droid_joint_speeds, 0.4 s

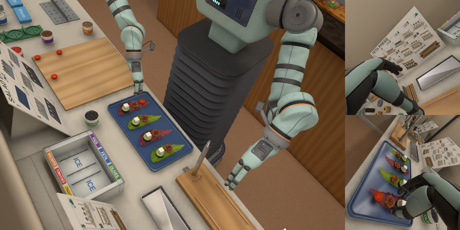R joints 69 55 -101 115 39 -33 60, 378 -100 83, 0 0 -100, 55 84 0, 28, tips 12 19 105, 18 60 106, 3 59 105. L joints 34 27 24 102 73 -133 41, 506 403 286, 0 0 -100, -100 0 0, 81, tips 13 10 103, 18 -89 104, 3 -90 105. Torso joints 342. Base. Camera 963 445 908, -55 -34 -76, -68 71 17

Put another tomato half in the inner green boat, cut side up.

[-0.14, 0.44, 0.19, -0.17, 0.03, -0.07, 0.47, 0.65, 0.000, 0.000, 0.000, 0.000, 0.000, 0.000, 0.000, 0.000, 0.000, 0.00, 0.00, 0.00, -0.01, -0.01, 0.01, -0.01, 0.00, 0.000, 0.000, 0.000, 0.000, 0.000, 0.000, 0.000, 0.000, 0.000, 0.001, 0.000, 0.000, 0.000]
